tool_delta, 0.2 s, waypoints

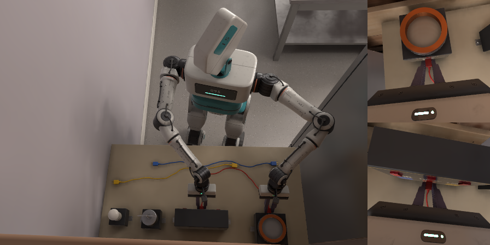R 0 1553 224, -2 91 -42, -100 0 4, 21. L 329 1552 212, -2 91 -42, -100 0 4, 21. Base. Camera 1594, -5 91 40, 100 6 0

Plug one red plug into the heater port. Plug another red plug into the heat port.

R507501503500503500479 L507500504500503500479 B500500500
